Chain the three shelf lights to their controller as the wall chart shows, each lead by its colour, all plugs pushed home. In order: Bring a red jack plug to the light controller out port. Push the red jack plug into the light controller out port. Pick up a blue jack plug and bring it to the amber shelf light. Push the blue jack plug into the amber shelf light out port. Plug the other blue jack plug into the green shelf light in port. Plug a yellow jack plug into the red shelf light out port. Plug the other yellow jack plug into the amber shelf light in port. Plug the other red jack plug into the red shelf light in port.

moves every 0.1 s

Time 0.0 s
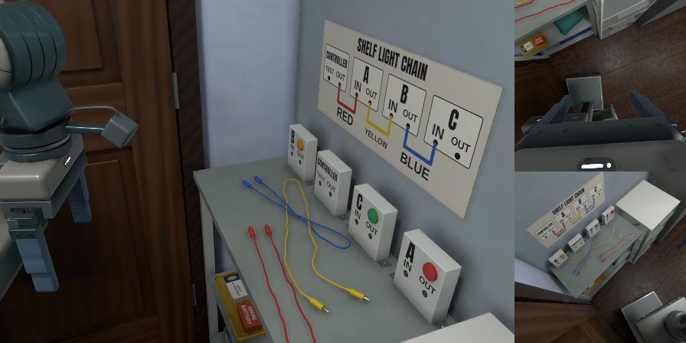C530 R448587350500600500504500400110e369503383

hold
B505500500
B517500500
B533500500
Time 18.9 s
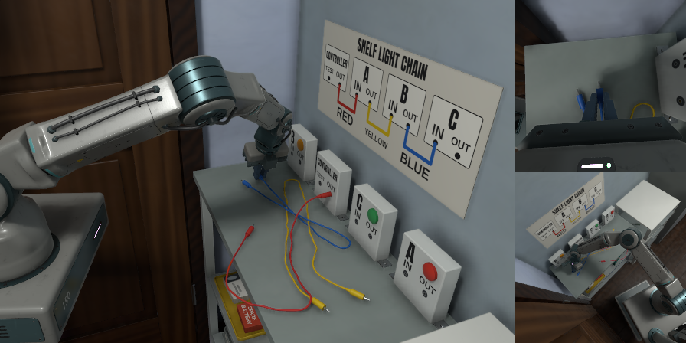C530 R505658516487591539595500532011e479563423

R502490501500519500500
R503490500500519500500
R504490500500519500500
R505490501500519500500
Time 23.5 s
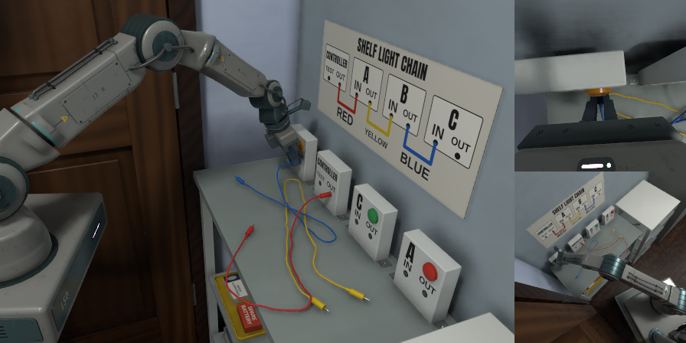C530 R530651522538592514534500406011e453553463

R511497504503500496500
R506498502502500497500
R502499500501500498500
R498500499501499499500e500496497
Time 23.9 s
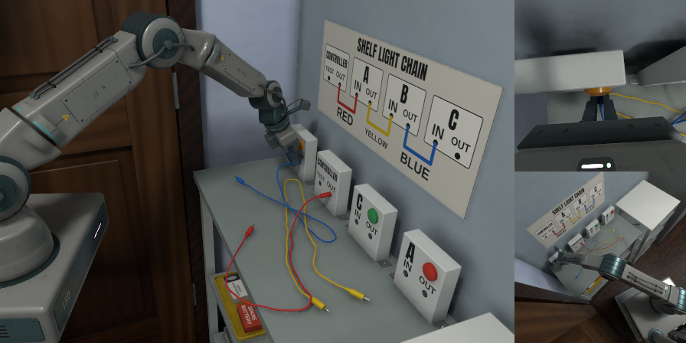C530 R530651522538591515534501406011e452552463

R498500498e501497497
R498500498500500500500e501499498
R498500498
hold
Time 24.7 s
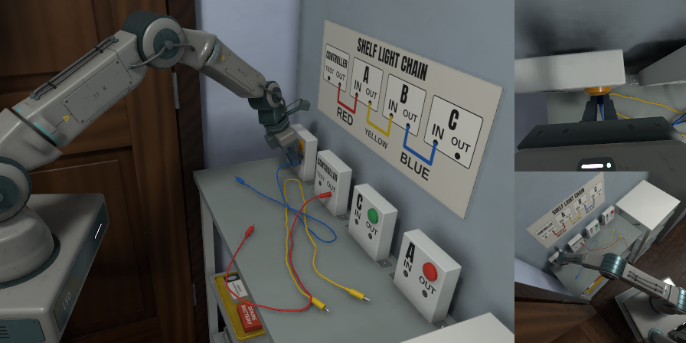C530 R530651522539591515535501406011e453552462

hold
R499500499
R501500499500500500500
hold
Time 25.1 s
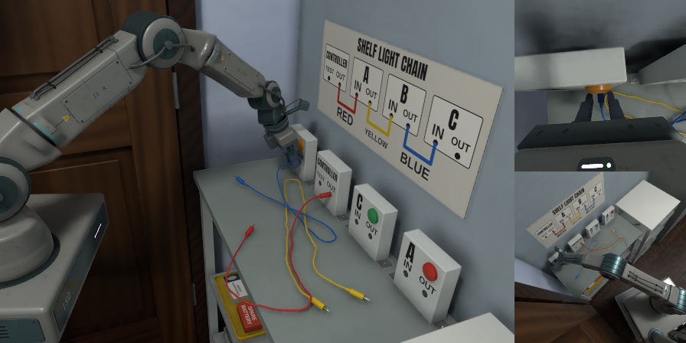C530 R529651522538591515535501406027e453552462

hold
R499499499
R498497498
R495494498500497500500
R492490498500492500500
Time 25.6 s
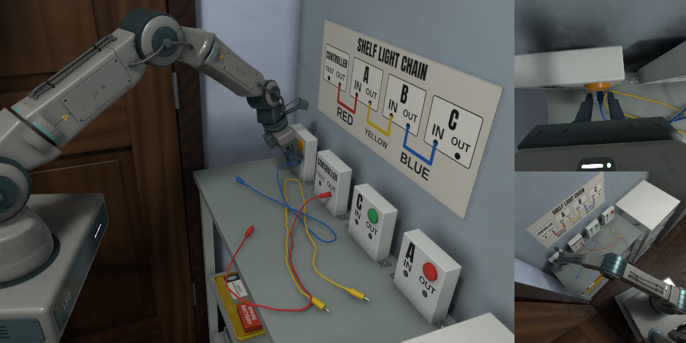C530 R529651522538591515535501406027e452550461

R489489496500486500500
R487489495500482500500
R485490496500481500500
R484491497500480500500
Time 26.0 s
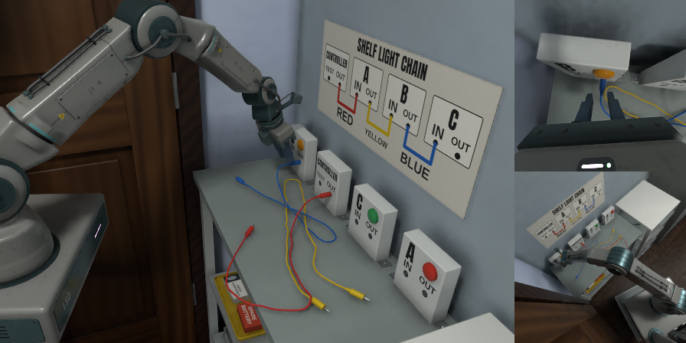C530 R523646520534591523556500417027e453543453

R483493497500480500500
R482495496500480500500
R481497496500480500500
R482498497500480501500
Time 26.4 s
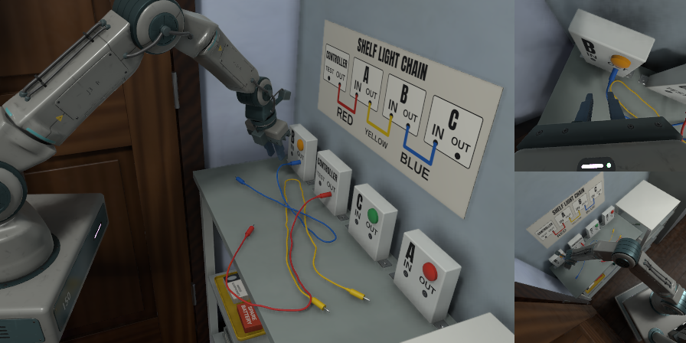C530 R516644519526591532577500437027e456539444

R482500497500480501500
R482502497500480501500
R481502497500480500500
R481501497500480500500
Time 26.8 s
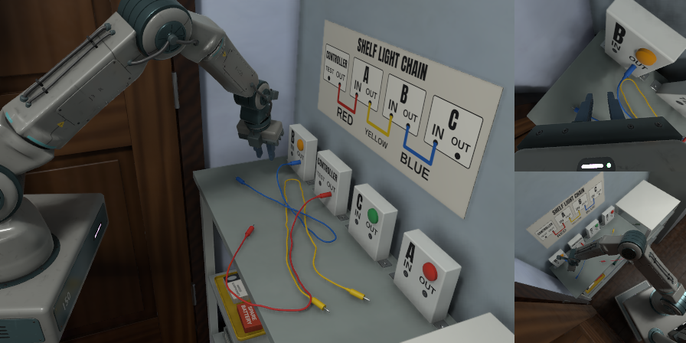C530 R508644518516591538592500461027e461539435

R481502497500480500500
R482502497500480500500
R482503497500480501500
R482504497500480501500
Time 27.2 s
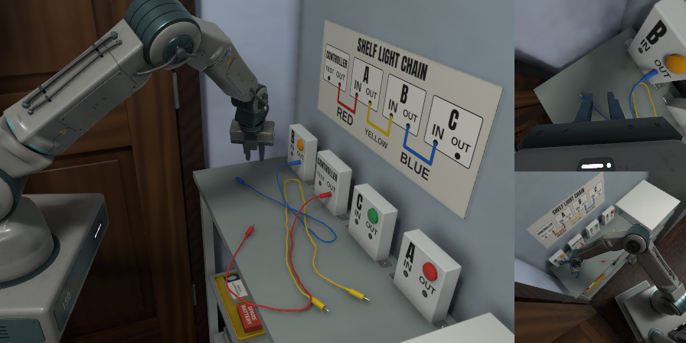C530 R501645517505591541599500489027e465541428

R482505497500480500500
R482506497500480500500
R483506498500481500500
R486507498501482501500
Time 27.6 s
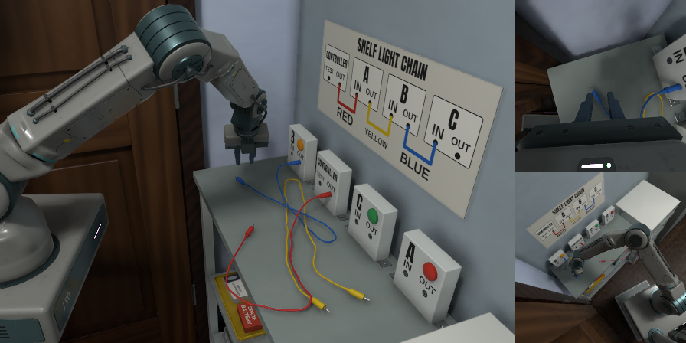C530 R493647516493591540599500517027e470546423

R490507499501484500500
R495507499500489500500
R498504500500494500500
hold
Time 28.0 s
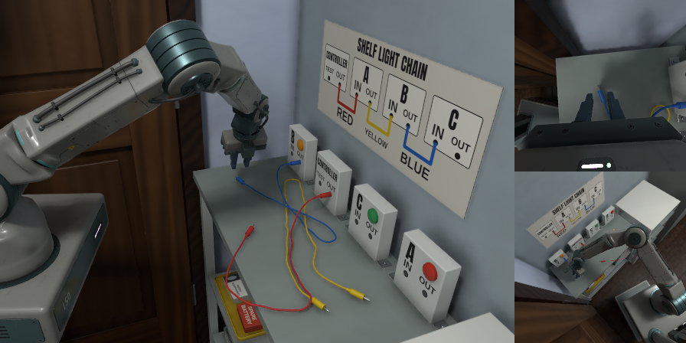C530 R491650516486591539594500534027e473550422

hold
hold
hold
hold
R501505499500496500500
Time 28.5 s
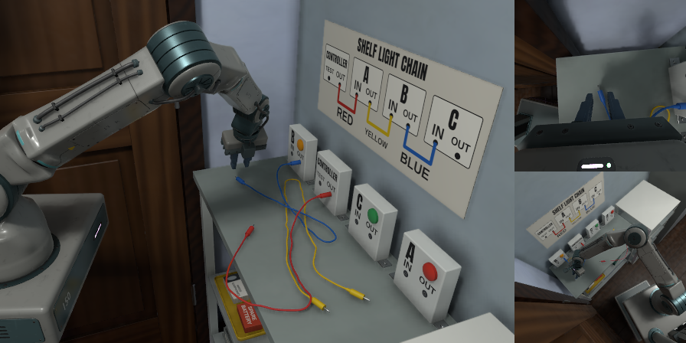C530 R491650516486591539594500534027e473551422

R501511499500492500500
R502519498499488500500
R502522499499485500500
R501521499500485500500
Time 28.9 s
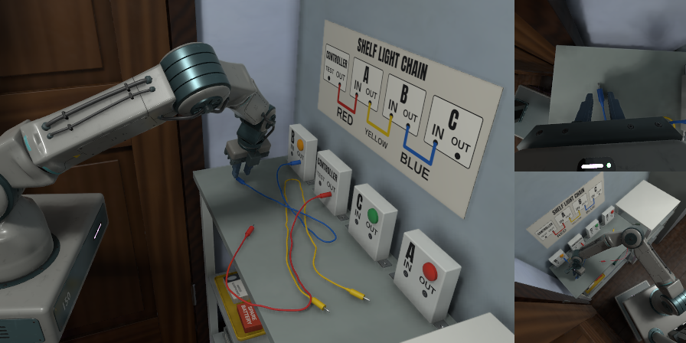C530 R491657515479591535586500551027e477559422

R501518499500489500500
R500512499500494500500
R499508500
R500504500
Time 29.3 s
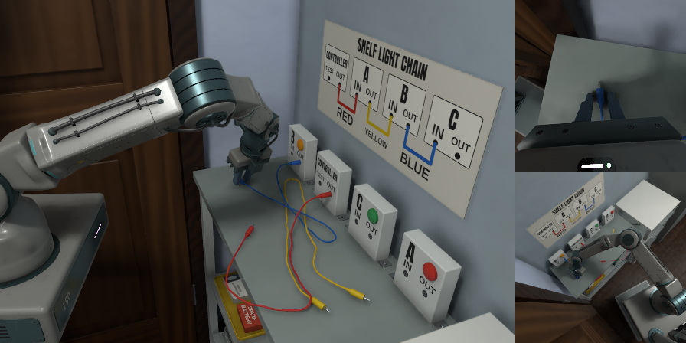C530 R491662515476591533582500557027e479565423

hold
hold
R500500500500500500474
hold
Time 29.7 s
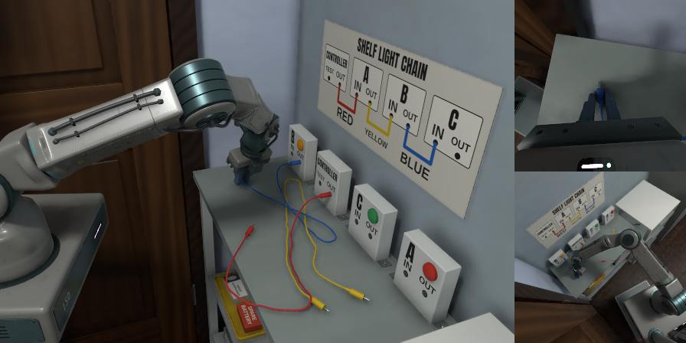C530 R491662515476591534582500557011e479565423

hold
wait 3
R500496499500501500500
R502491498500503500500
R506484493500508500500
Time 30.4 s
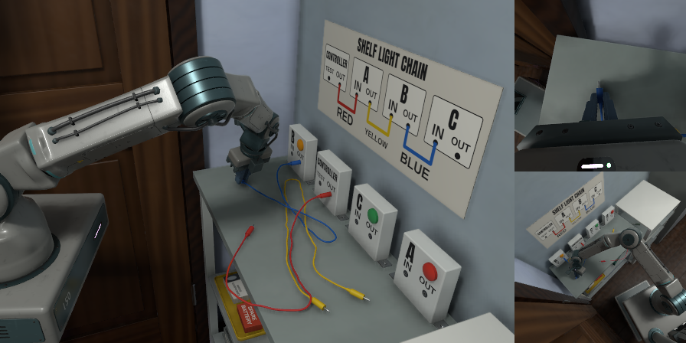C530 R492661515477591534582500557011e479563423

R511480486500513500500e496480483
R515480480500517500500
R518483476500519500500
R520487475500520500500
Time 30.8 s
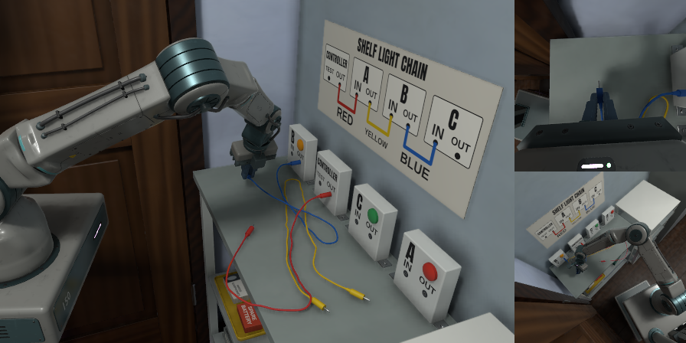C530 R496654509484591538592500540011e476554415

R520489474500520500500
R520491473500519500500
R521492473500519500500
R521493472500520500500
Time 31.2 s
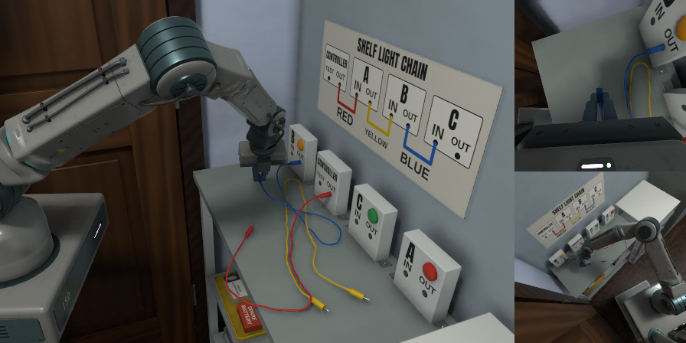C530 R505649497496591541600500509011e472546408

R521494473500520500500
R521496472500520500500
R522497473500520500500
R521498473500520500500
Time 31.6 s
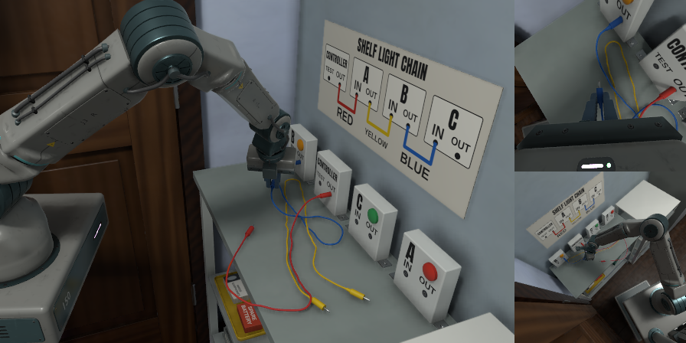C530 R514647485508591541598500480011e468540405

R521498473500520500500
R521500472500519500500
R521501472499519500500
R522501472499520500500
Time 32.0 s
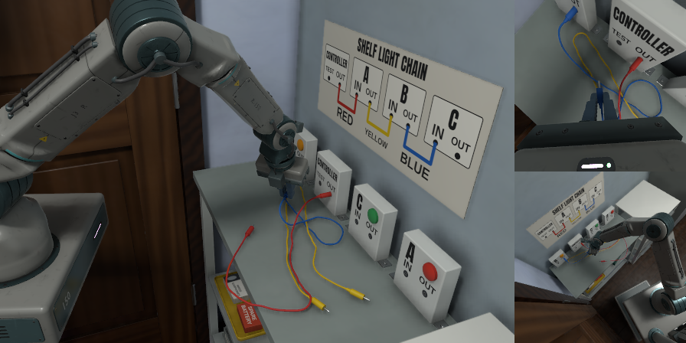C530 R523647473519591537589501454011e465535404

R521501473500520500500
R521503473500520499500
R522503472500520499500
R522503473500520500500
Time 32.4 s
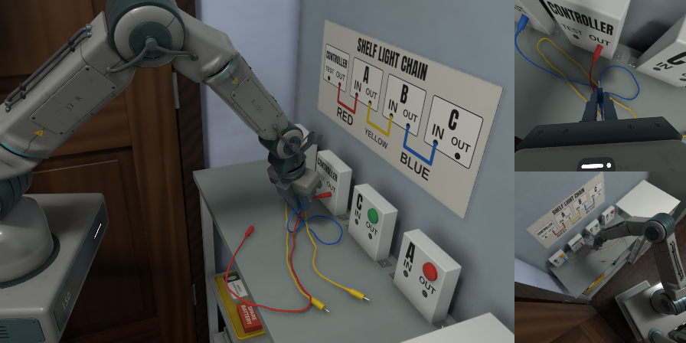C530 R531648462529591530572500431011e463533407

R523504474500520500500
R524505476500520500500
R525505479500519500500
R525504484500517500500
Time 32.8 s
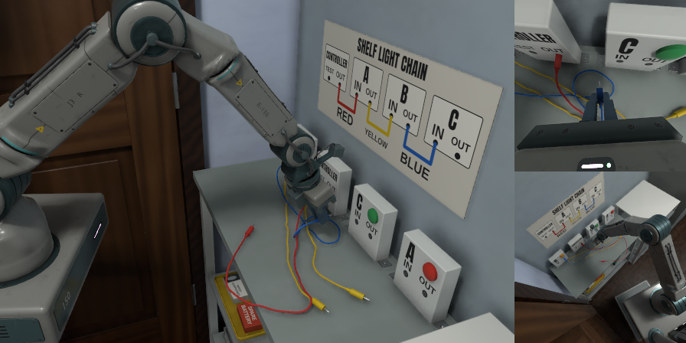C530 R541650452535591521550501413011e464534411

R524504489499515500500
R518503496499511499500
R511502500500506499500
R505500500
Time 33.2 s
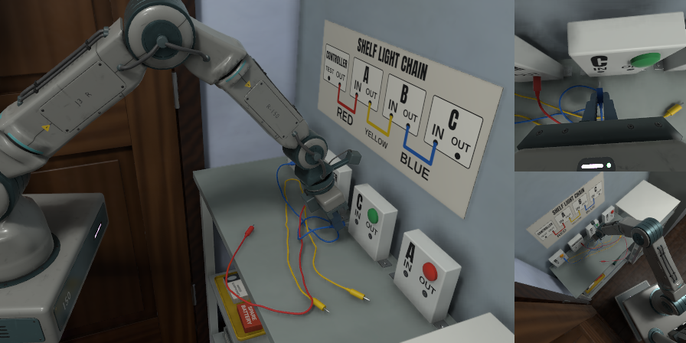C530 R549651449539591515535500406011e466538417

hold
R500500500
hold
hold
R505500501
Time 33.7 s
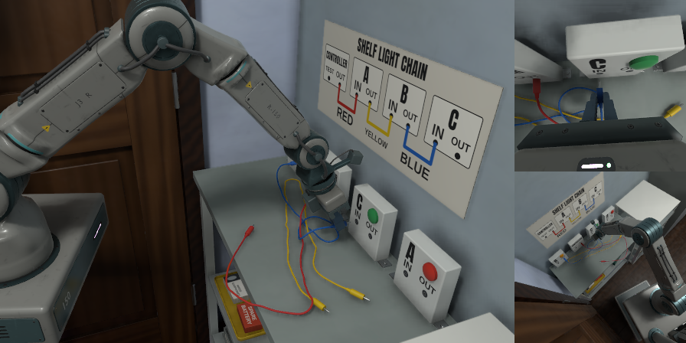C530 R549651449539591515535501406011e466538417

R509500501
R509500501
R507499502
R507498503
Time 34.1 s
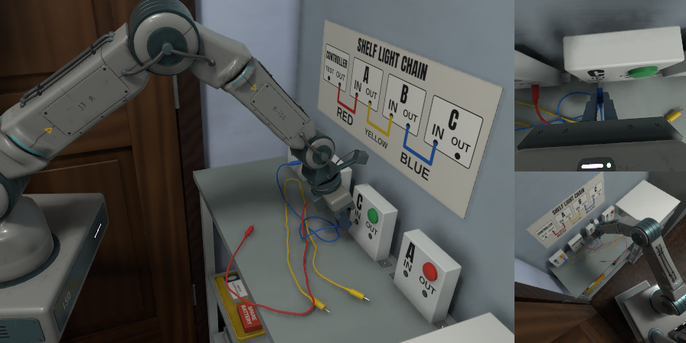C530 R552651450539591515535501406011e468540417

R508498503500500499500
R510498504501500498500
R513498505
R515498506501500497500
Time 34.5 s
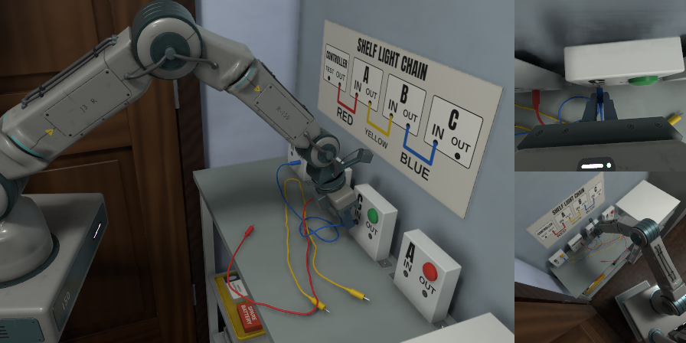C530 R554651450539591515535501406011e469542417

R517497507
R519496507502500495500
R520496508
R518496507
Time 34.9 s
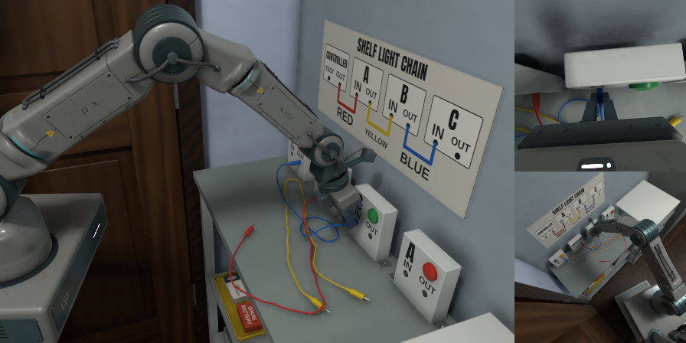C530 R556651451538592515535501406011e470543417

hold
hold
hold
R512497505502500495500
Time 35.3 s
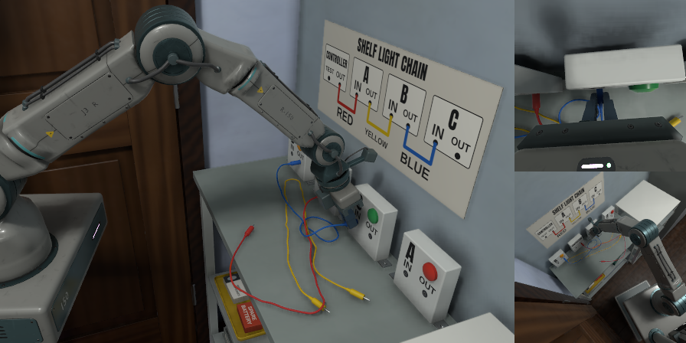C530 R556651451537592515535501406011e470544417

R507498503501500496500
R502499501501500498500
R499500500
R498500500500500499500
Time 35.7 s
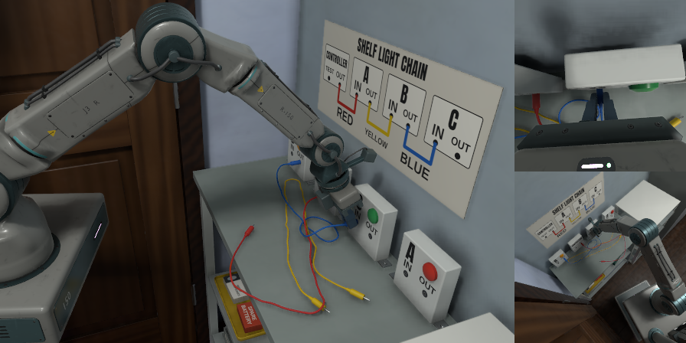C530 R556651451538591515535501406011e469542417

hold
R498500500
hold
hold
